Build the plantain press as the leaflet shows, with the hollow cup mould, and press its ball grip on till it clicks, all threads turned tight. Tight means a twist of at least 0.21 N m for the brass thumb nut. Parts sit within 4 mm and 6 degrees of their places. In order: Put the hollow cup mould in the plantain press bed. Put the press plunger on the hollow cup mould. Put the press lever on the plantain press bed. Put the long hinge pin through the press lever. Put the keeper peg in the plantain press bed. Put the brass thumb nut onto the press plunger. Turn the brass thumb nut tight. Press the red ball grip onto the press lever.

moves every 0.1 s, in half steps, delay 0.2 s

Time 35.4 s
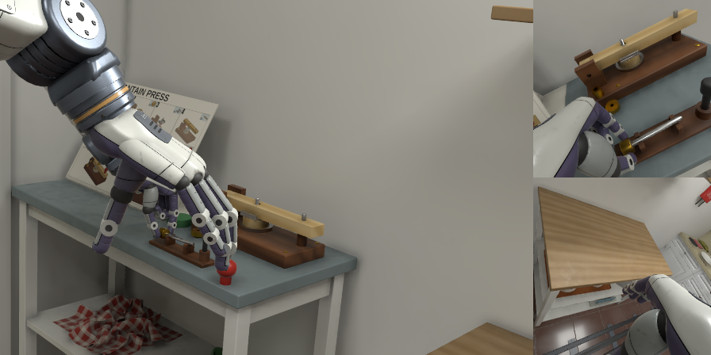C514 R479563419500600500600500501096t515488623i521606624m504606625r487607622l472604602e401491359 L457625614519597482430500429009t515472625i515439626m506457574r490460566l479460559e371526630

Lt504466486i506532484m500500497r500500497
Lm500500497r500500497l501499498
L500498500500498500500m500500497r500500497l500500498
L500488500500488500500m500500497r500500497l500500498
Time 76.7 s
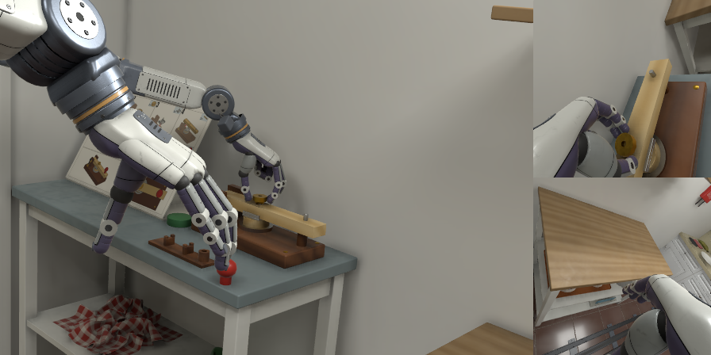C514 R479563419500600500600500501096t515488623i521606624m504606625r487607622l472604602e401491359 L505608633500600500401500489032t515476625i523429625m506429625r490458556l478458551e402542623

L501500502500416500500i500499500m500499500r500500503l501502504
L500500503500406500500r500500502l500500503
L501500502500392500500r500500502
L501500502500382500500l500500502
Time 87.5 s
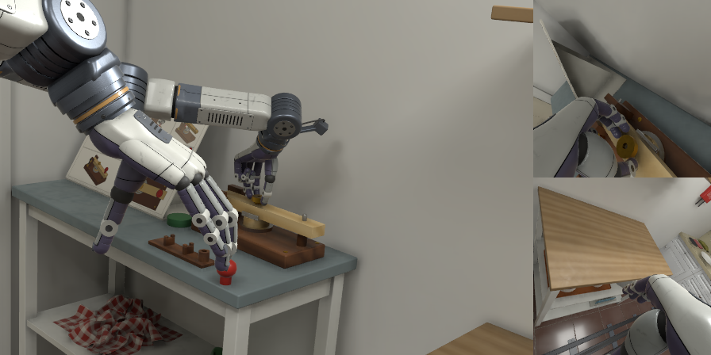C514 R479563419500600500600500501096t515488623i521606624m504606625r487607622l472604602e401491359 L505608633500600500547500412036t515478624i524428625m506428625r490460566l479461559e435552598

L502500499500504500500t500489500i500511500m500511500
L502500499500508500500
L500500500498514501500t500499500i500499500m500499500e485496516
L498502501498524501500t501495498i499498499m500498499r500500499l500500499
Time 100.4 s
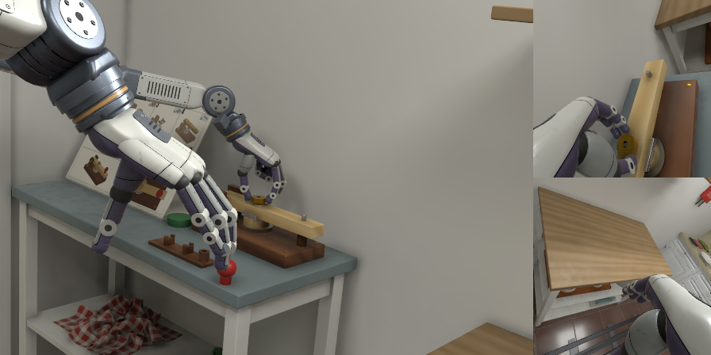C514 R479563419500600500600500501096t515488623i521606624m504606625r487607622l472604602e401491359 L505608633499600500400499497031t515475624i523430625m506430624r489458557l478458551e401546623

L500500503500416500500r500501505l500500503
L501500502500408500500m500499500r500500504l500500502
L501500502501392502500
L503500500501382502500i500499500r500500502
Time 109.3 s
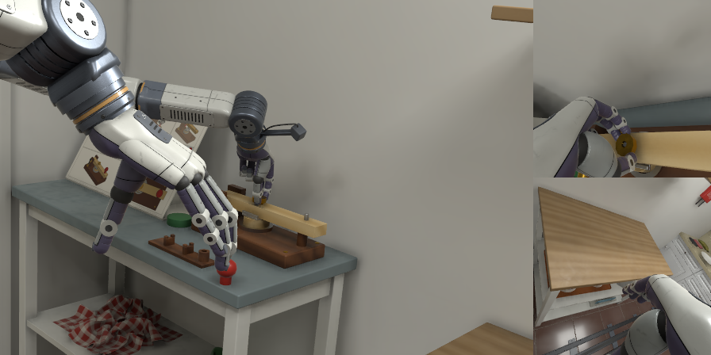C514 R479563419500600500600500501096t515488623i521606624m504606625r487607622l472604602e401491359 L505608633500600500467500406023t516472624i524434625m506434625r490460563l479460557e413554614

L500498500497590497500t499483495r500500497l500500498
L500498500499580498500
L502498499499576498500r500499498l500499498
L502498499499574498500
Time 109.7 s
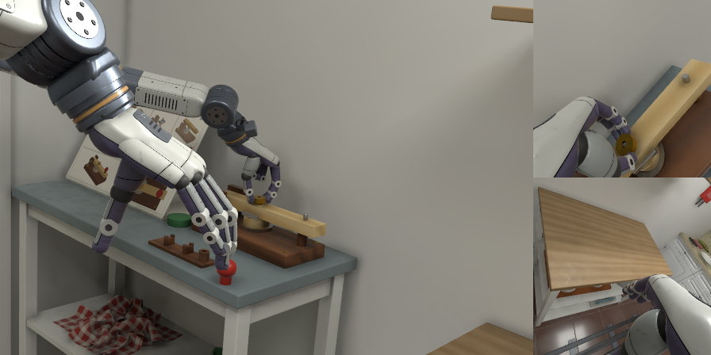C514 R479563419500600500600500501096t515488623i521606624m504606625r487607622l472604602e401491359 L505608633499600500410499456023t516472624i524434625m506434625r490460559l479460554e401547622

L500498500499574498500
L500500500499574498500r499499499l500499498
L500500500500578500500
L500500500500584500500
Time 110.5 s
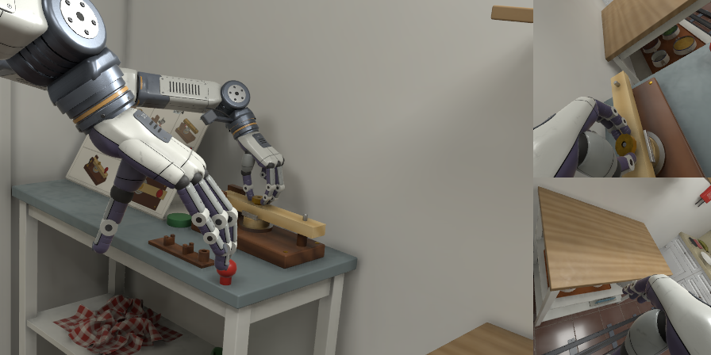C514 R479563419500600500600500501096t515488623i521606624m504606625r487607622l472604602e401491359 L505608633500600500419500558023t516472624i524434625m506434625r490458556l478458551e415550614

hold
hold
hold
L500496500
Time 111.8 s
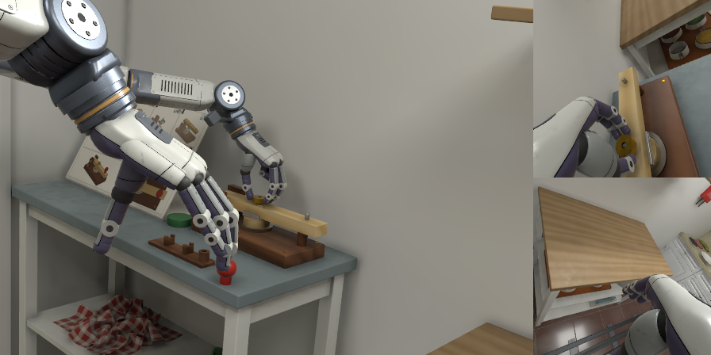C514 R479563419500600500600500501096t515488623i521606624m504606625r487607622l472604602e401491359 L505608634499600501405499532027t515474624i524432625m506431625r490458556l478458551e406549620

L502502499500426500500t500501500i500501500
L502500499499424498500t500501500i500499500r500502503l500501501
L501500502500418500500r500502506l501502505
L501500502500414500500i500499500l500502504
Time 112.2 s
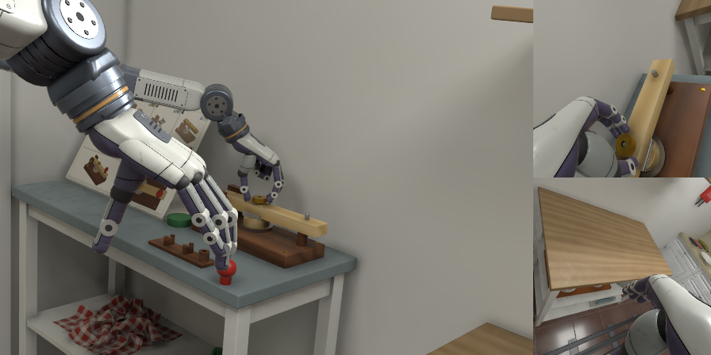C514 R479563419500600500600500501096t515488623i521606624m504606625r487607622l472604602e401491359 L505608633499600500402499480033t515477624i524430625m506429625r490458556l478458551e400545623

L501500502500402500500
L501500502500390500500r500500502l500500502
L502500499501382502500r500500502
L500500500501378502500m501500500r500500502
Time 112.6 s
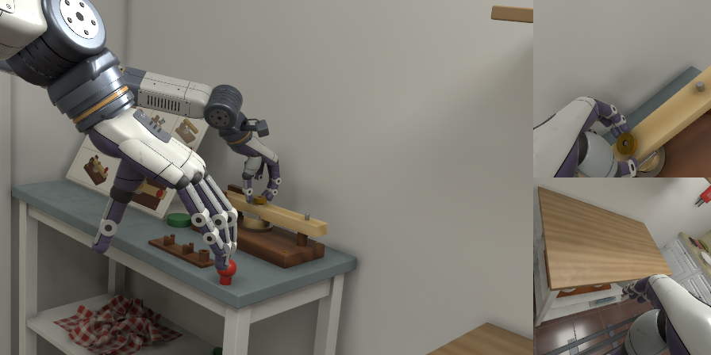C514 R479563419500600500600500501096t515488623i521606624m504606625r487607622l472604602e401491359 L505608634500600499433499426035t515478624i524429625m506428625r490460562l478460555e405548620

L499500498501386502500r500500502l500500502
L497502497500396503500r500500502
L499502496498416504500r500500502
L499502496500452503500l501500501
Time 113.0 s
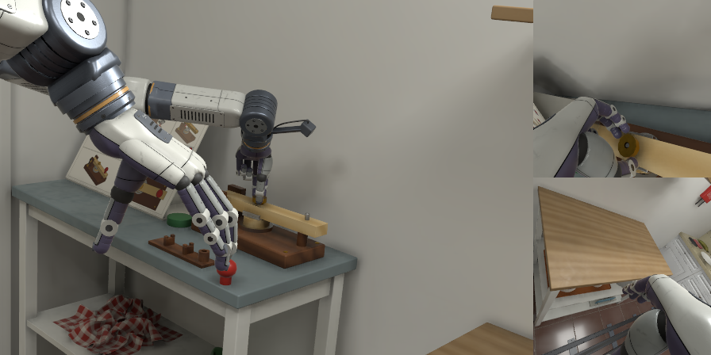C514 R479563419500600500600500501096t515488623i521606624m504606625r487607622l472604602e401491359 L505607634501600500510500401035t515478624i524429625m506428625r490460564l478460557e423554608

L497500497
Ll501500501
Ll500501501
hold
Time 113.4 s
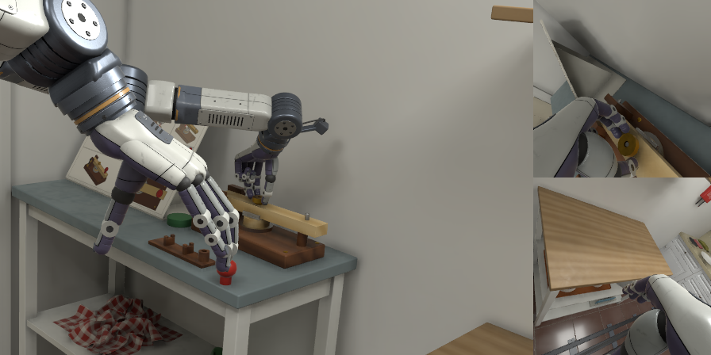C514 R479563419500600500600500501096t515488623i521606624m504606625r487607622l472604602e401491359 L505607633500600501547500412035t515478624i524429625m507428625r490460566l479460558e435553597

hold
L500504497
hold
hold
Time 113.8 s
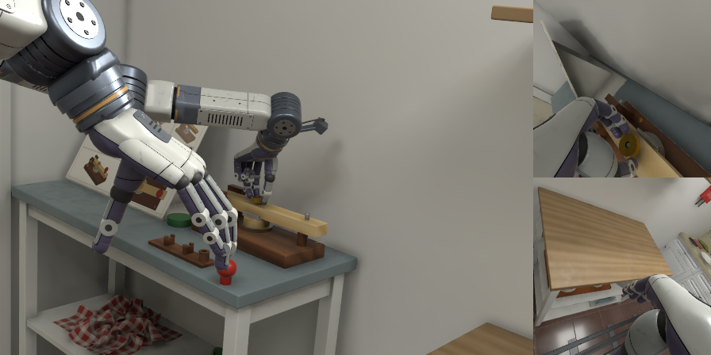C514 R479563419500600500600500501096t515488623i521606624m504606625r487607622l472604602e401491359 L505607634500600500547500412035t515478624i524429625m507428625r490460566l478461559e435553597

hold
L502500499500504500500t500491500i500509500m500510500
L502502499500508500500t500496499i500501500m500502499
L500502500500512500500t501485496i499506498m499507497r500500498l501499498
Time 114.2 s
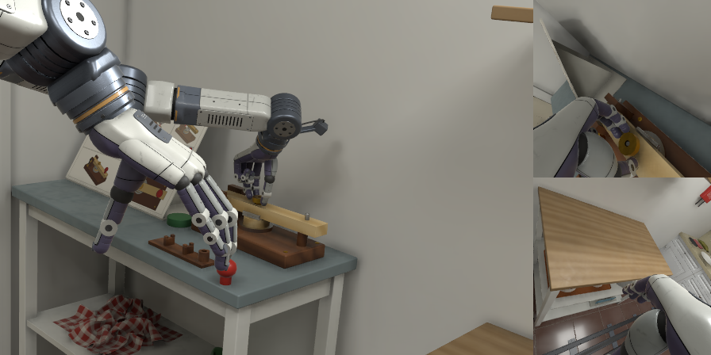C514 R479563419500600500600500501096t515488623i521606624m504606625r487607622l472604602e401491359 L505608633500600500547500412035t515478624i524429625m507428625r490460566l478461559e434553597

L500502500500514500500t502475491i498512496m499509495r500500497
L498502501500522500500t503468487i498517495m499514494r500500497l501500497e480498526
L500500500500530500500t503470488i498517495r500500497l500500498
L498500501500542500500t504470488i498519494m500513495r500500497l500500498
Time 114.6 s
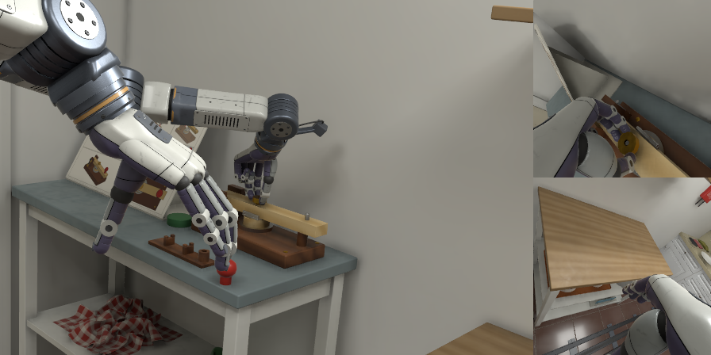C514 R479563419500600500600500501096t515488623i521606624m504606625r487607622l472604602e401491359 L505608633500600500540500408023t515471623i523431625m506435623r490460564l479460558e432554599

L501500502498550501500i498520494r500500497l501499498
L501500502497554500500r500500497l501499498
L501500502499556498500l500499498
L501500502499556498500i497519494r500499497l500500498
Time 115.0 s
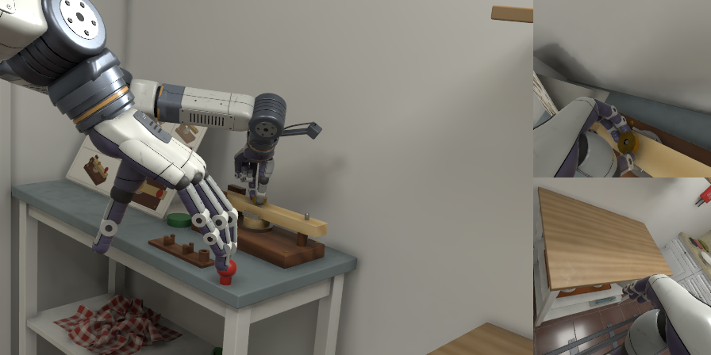C514 R479563419500600500600500501096t515488623i521606624m504606625r487607622l472604602e401491359 L505608633499600500513501401022t515470623i524432625m506436624r490460561l479460555e425554606

L501500502500554500500
L503500500500556500500l500499498
L503500500500556500500
L502500499499556498500t502469487r500499499
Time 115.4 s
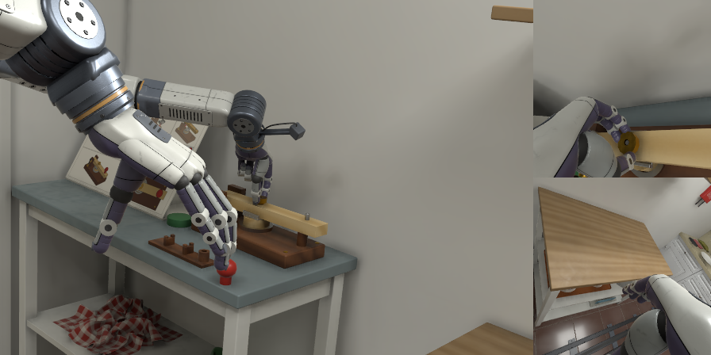C514 R479563419500600500600500501096t515488623i521606624m504606625r487607622l472604602e401491359 L504608634500600500473500404022t516471623i524432625m506436624r490459558l479460552e414553614

L503500497499552498500
L505500496499540498500
L506500498500528500500t499469487m500510495r499499499e485486510
L506500498500520500500
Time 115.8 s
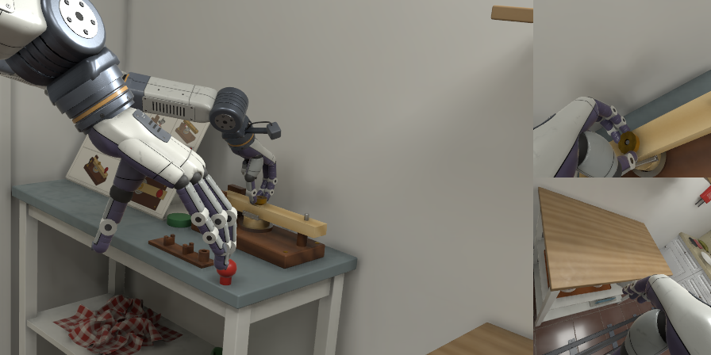C514 R479563419500600500600500501096t515488623i521606624m504606625r487607622l472604602e401491359 L504608634500600500438500422022t518471623i523431625m506437624r490458557l478458551e406550619

L506500498499518498500
L506500498499520498500
L502500499500496500500
Lt496468487m500509496r500499500
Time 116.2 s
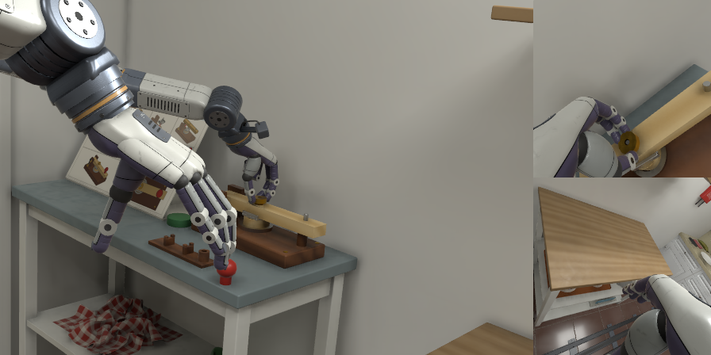C514 R479563419500600500600500501096t515488623i521606624m504606625r487607622l472604602e401491359 L504608634500600500426500433022t519471624i523431625m505438623r490458556l478458551e403548621

hold
hold
hold
L503502500500484500500t498477492i499514496m501507497
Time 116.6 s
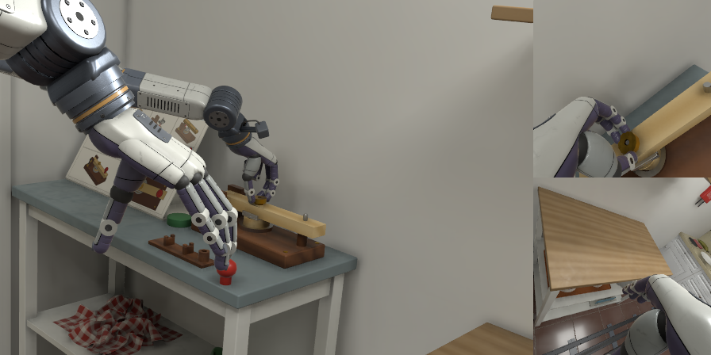C514 R479563419500600500600500501096t515488623i521606624m504606625r487607622l472604602e401491359 L504608634500600500427500432022t517471624i523431625m505438624r490457556l478458551e403548621

L503502500500470500500t499493498i500504499m500502499
L501500502501466502500t500501500i500499500m500499500
L501500502501470502500t501503500i500496500m499497500
L501498502500478500500t502506500i499494500m500495500
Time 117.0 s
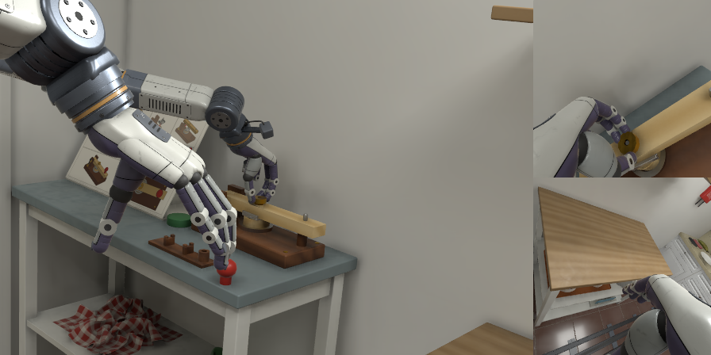C514 R479563419500600500600500501096t515488623i521606624m504606625r487607622l472604602e401491359 L504608634500600500434500425023t516471624i523431625m506437624r490457556l478458551e405549620

L501492502500486500500t501519500i500483500m500481501r500500503l500500503
L498474501t499517500i500488500m501483501r500502506l500501503
L496460493500500500500t498511500i501494500r500501503l501502506
L490462455500510500500t499502500i501500500r500502505l500501503
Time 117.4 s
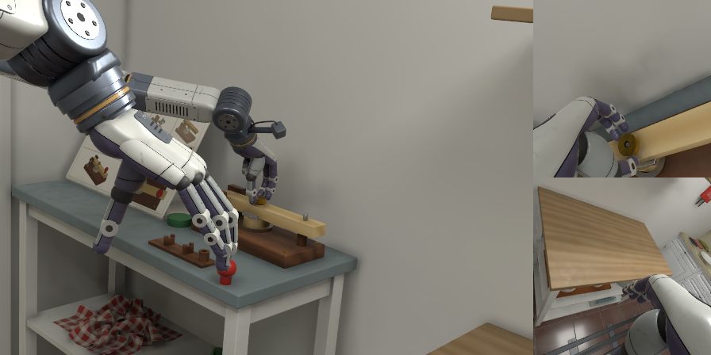C514 R479563419500600500600500501096t515488623i521606624m504606625r487607622l472604602e401491359 L505607634500600500447500415040t517480624i523423625m505428625r490457557l478458552e408550618

L483480414500520500500r500501505l500500503
L478502389501524502500l500500502
L477516385500526500500e490502504
L477526382498526501500m500499500e499508498
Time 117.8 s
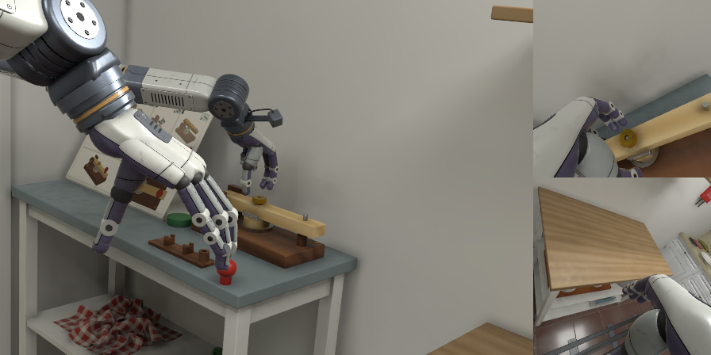C514 R479563419500600500600500501096t515488623i521606624m504606625r487607622l472604602e401491359 L503601625500600500442500419059t515490624i524416625m506417625r490460564l478460557e406549620

L475530383498524501500l501501501e505516493
L477532382498522501500e511524488
L477530385500522500500e515524484
L478530389500526500500
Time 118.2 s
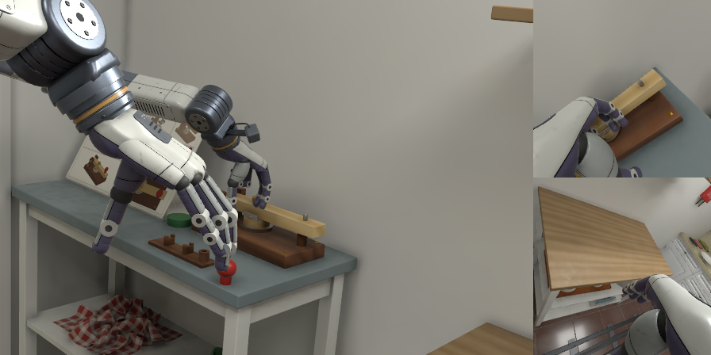C514 R479563419500600500600500501096t515488623i521606624m504606625r487607622l472604602e401491359 L498605600500600501428500431059t515490624i524416625m506416625r490459566l478460559e405551620

L480532395498526501500
L484532418498518501500
L490528445500510500500
L493518474
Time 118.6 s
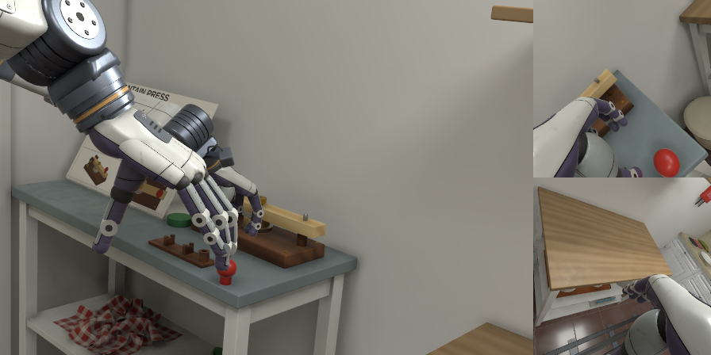C514 R479563419500600500600500501096t515488623i521606624m504606625r487607622l472604602e401491359 L493612577500600501417500444059t515490624i524416625m506416625r490459566l479461559e408556616

hold
hold
hold
hold
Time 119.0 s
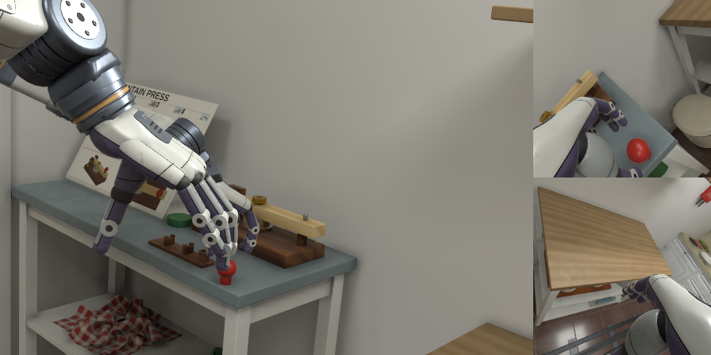C514 R479563419500600500600500501096t515488623i521606624m504606625r487607622l472604602e401491359 L492616569500600501415500448059t515490624i524416625m506416625r490459566l479461559e410560614

hold
L503498503
hold
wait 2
L500518500t500494500i500505500m500505500
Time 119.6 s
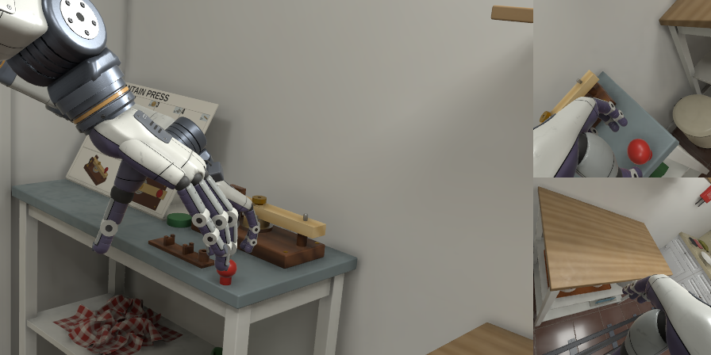C514 R479563419500600500600500501096t515488623i521606624m504606625r487607622l472604602e401491359 L492615569500600501415500448059t515490624i524416625m506416625r490459566l479461559e410560614

L500536500497498500500
L499544498i500505500
L500540500500500500500t500496500i500505500m500505500
L500524500t500496500i500505500
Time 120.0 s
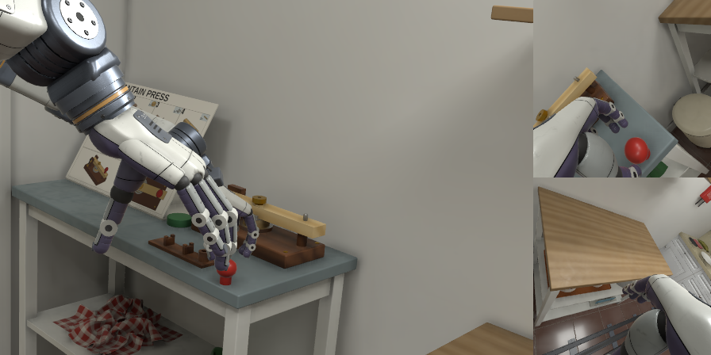C514 R479563419500600500600500501096t515488623i521606624m504606625r487607622l472604602e401491359 L492619569500600500415500448051t515486624i524420625m506420625r490459566l479461559e410561613

Li500505500m500504500
Lt499497500i500505500m501504500
Lt499497500i500505500m501504500
Lt500496500i500505500m500504500
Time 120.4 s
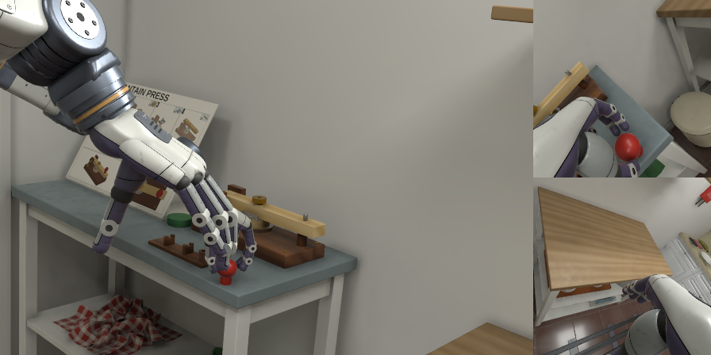C514 R479563419500600500600500501096t515488623i521606624m504606625r487607622l472604602e401491359 L492624569500600500415500448042t516482624i524426625m506425625r490459566l479461559e409563612

Lt500496500i500505500m500504500
Lt500501500i500499500m500504500
Lm500504500
L499502498t501486497i499507498m500505498r500500499
Lt502473494i498514497m499508497r500500497l500500497
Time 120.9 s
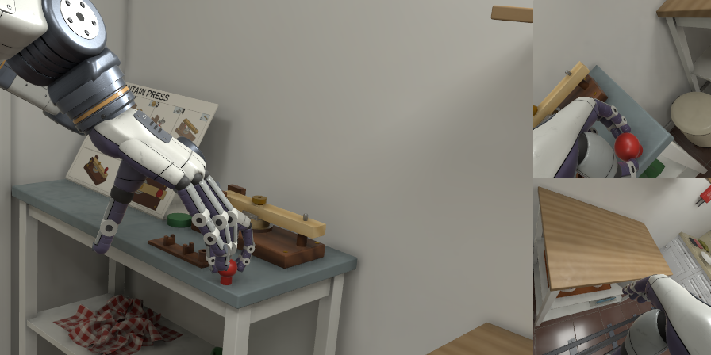C514 R479563419500600500600500501096t515488623i521606624m504606625r487607622l472604602e401491359 L492624569500600500415500448035t515480624i524430626m507430625r490459566l479461559e409563612

Lt502481496i499509498m500505498l501500497
Lt502480495i499511497m500508497r500500497
L503498503t503475493i498514496m500511496r500500497l501499498
L511480512l500500498
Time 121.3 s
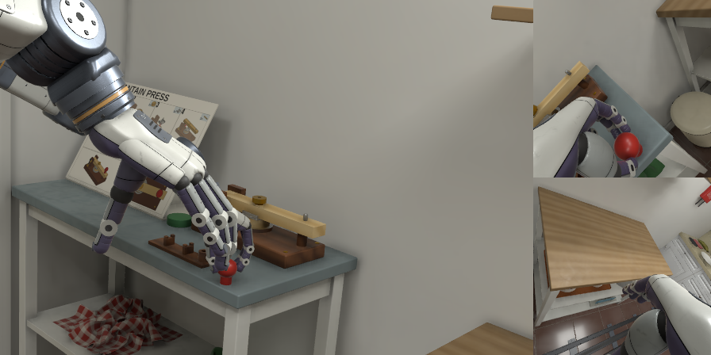C514 R479563419500600500600500501096t515488623i521606624m504606625r487607622l472604602e401491359 L492624569500600500415500448032t515478624i524431625m506431625r490460563l479461557e409563612

L521460524r500500497l500500498
L544442547l500500498e511466512
L563434567r500499497l500499498e516462510
L575434580500498500500e520466504
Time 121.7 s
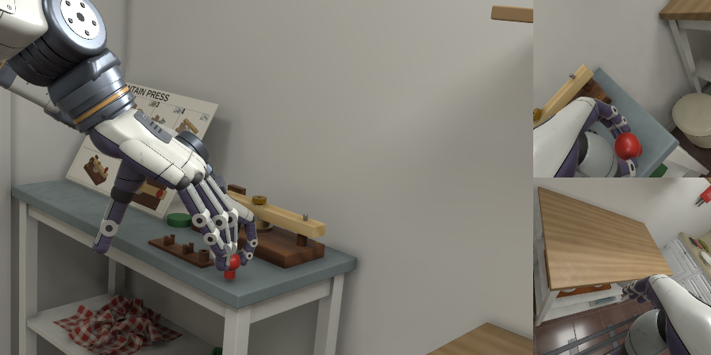C514 R479563419500600500600500501096t515488623i521606624m504606625r487607622l472604602e401491359 L494620572500600500415500447032t515478624i524432625m506432625r490460560l479461554e410561613

L578438583
L579440585t503473492i498514496r500499498l500499499
L581440586t503469490i498516495m499513495
L581444586500498497500t503466488i498518495m499514495l500499499
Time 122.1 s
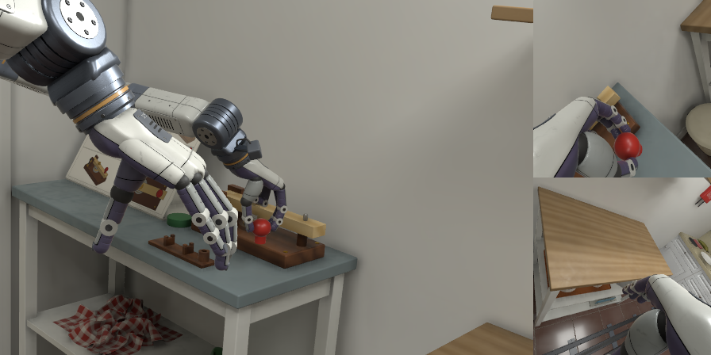C514 R479563419500600500600500501096t515488623i521606624m504606625r487607622l472604602e401491359 L509607588499600500415499447032t515478624i524432625m506432625r490459558l479460552e414554614

L577456582t504465487i497519494m499515494r499499499
L557488559m500515494
L532516533
L512522514
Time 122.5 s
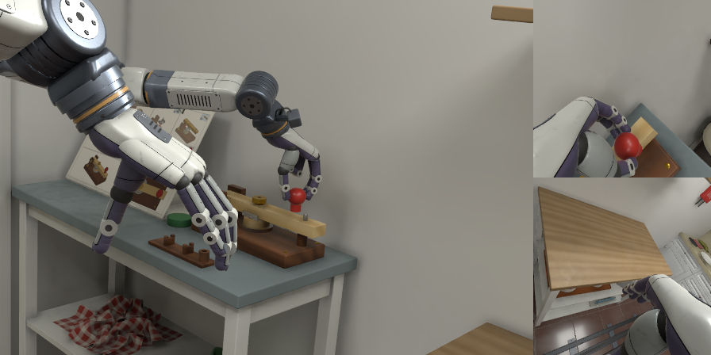C514 R479563419500600500600500501096t515488623i521606624m504606625r487607622l472604602e401491359 L525596606500600499416499446031t514477624i524432625m506432625r490458556l478458551e423550610

Lt504468489i498517495m500513495r500499500
Lt503476493i499514497m500510497l500500499
hold
Li498514496
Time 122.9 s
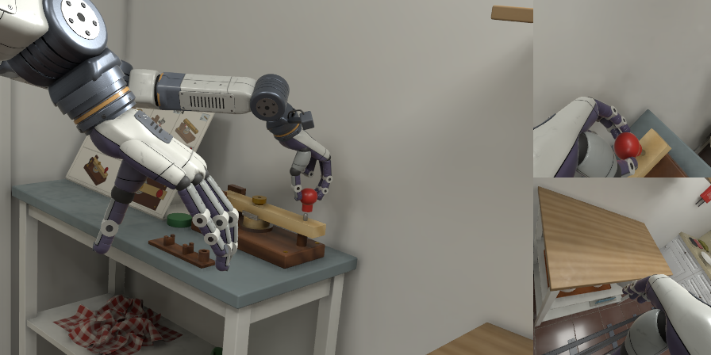C514 R479563419500600500600500501096t515488623i521606624m504606625r487607622l472604602e401491359 L530598610500600500416500446031t515477624i524431625m506432625r490457556l478458551e426551607

hold
L499504498
L497506497
L497508497
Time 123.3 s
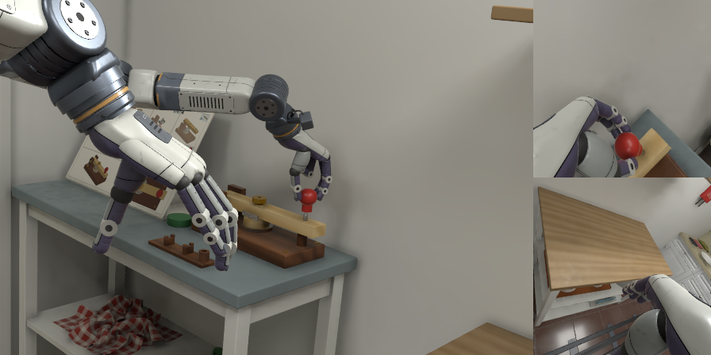C514 R479563419500600500600500501096t515488623i521606624m504606625r487607622l472604602e401491359 L529598610500600500416500446031t515477624i524431626m506432625r490457556l478458550e425551607

L499510498
L502512499
L502512499
L500512500
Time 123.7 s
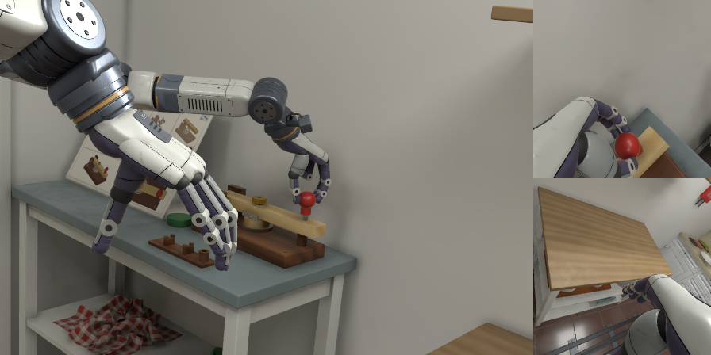C514 R479563419500600500600500501096t515488623i521606624m504606625r487607622l472604602e401491359 L529600610500600500416500446031t515478624i524432625m506432625r490457556l478458550e425551607

L498510501
L500506500
hold
hold
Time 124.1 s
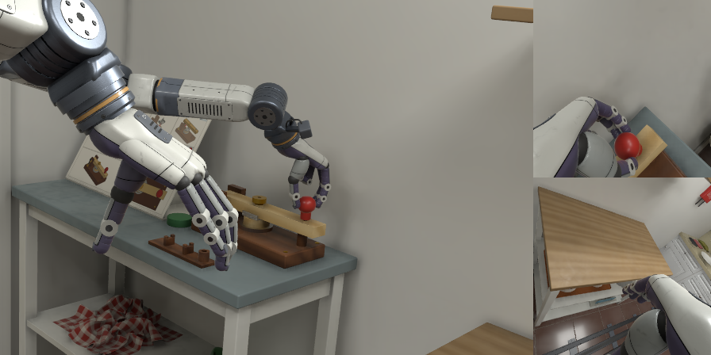C514 R479563419500600500600500501096t515488623i521606624m504606625r487607622l472604602e401491359 L529602610500600500416500446031t515478624i524432625m506432625r490457556l478458550e425552607

hold
L497500500
L494502500
hold
L497506500
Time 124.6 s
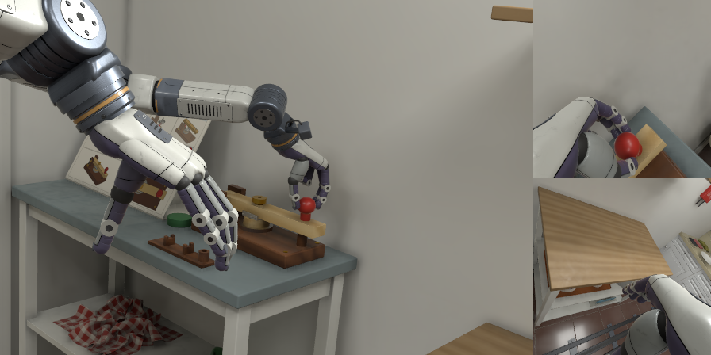C514 R479563419500600500600500501096t515488623i521606624m504606625r487607622l472604602e401491359 L529603610500600500416500446031t515477624i524431625m506432625r490457556l478458550e425553607

L498508501
L498512501t502474492i498515496m500511496l501500501
L498514501t502470490i497517495m500513495
L497516500t503467488i497519494m499515494
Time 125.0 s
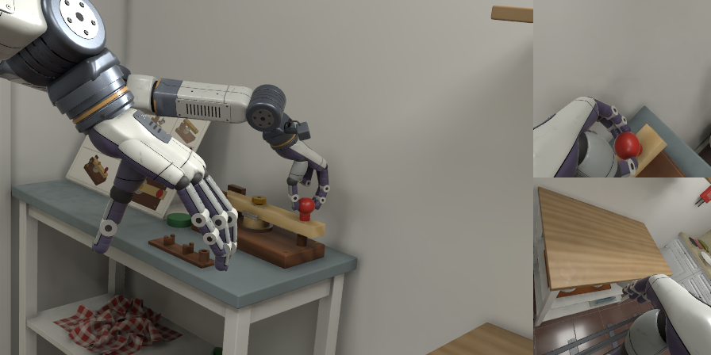C514 R479563419500600500600500501096t515488623i521606624m504606625r487607622l472604602e401491359 L529603610501600500416501446031t515477624i524431625m506431625r490457556l478458550e425553607

L497520500t503466488i497520494
L498522501
L498524501
L498528501
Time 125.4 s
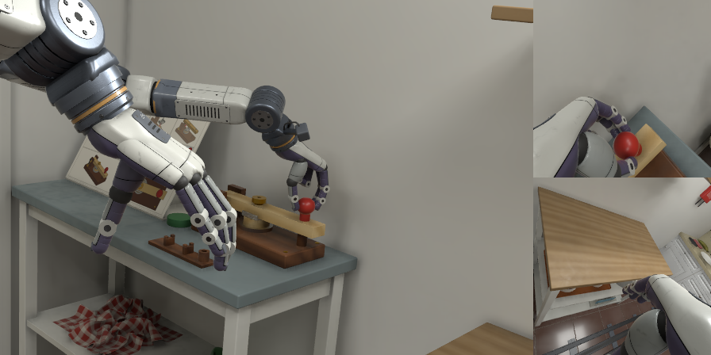C514 R479563419500600500600500501096t515488623i521606624m504606625r487607622l472604602e401491359 L529603610502600500416501446030t515477624i524431625m505432625r490457556l478458551e425553607

L498530501
L503504503500500500500
hold
hold
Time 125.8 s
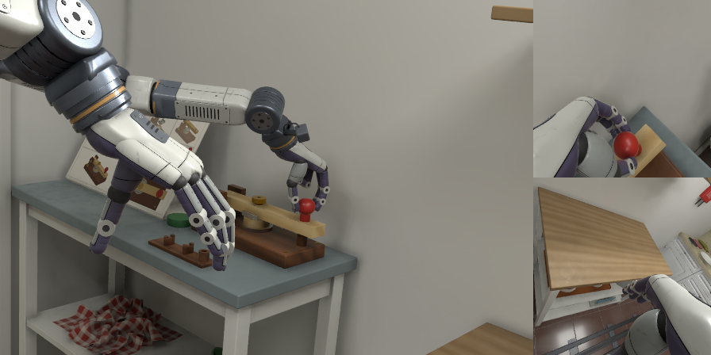C514 R479563419500600500600500501096t515488623i521606624m504606625r487607622l472604602e401491359 L529604610502600500416502446030t514477624i524431625m505432624r490457556l478458551e425553607

L501504502t504465487i497518494
hold
hold
Lt503470490i498516495m500513495
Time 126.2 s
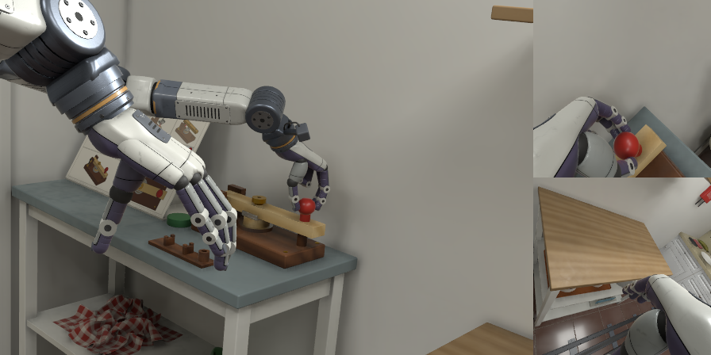C514 R479563419500600500600500501096t515488623i521606624m504606625r487607622l472604602e401491359 L529603610502600500416501446031t514477624i524431626m505432625r490457556l478458551e424553607

L501502502t501487497i499507498m500506498
L501500502t500501500i500499500m500499500
Lt500503500i500497500m500497500
L501498502t500504500i500496500m500496500
L501492502t501512500i500486500m500485500r500502503l500501503
L500472500t501513500m501487500r500501503
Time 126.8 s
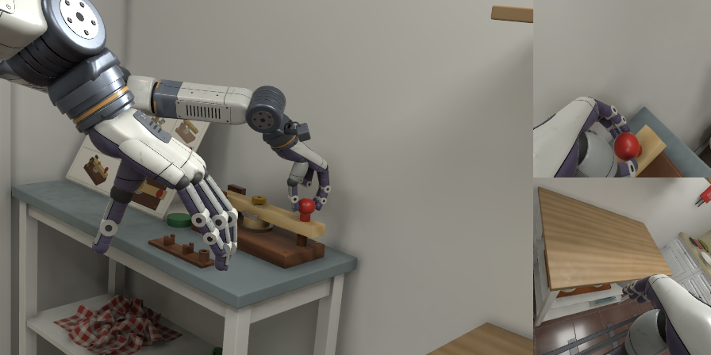C514 R479563419500600500600500501096t515488623i521606624m504606625r487607622l472604602e401491359 L529603610502600500416501446035t514480624i524429626m505430625r490457556l478458551e425553607

L493450501t501508500m501491500r500502506l501502506
L460442509500498500500t500502500r500500504
L424446519498494501500r500500503l500500503
L395464525498492501500r500500502l500500502
